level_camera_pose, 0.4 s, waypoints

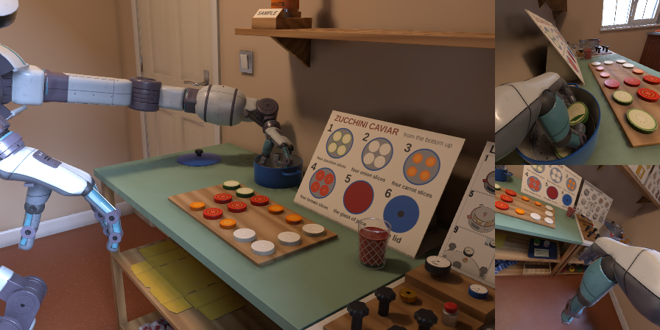R -300 357 686, 0 100 0, 100 0 9, 119, tips 21 -14 152, 30 130 154, 6 130 155. L 80 507 1434, -25 87 -42, -70 14 70, 33, tips 23 -22 139, 23 -95 141, 9 -55 84. Base. Camera 543, 0 32 95, 100 0 0
R425589421500600500600500509119t500500500i500500500m500500500 L520627608475587458430514570033t500500500i500500500m500500500 B500500500

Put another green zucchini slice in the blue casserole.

L520629608476588458429514569029t501497500i500502500m500500499
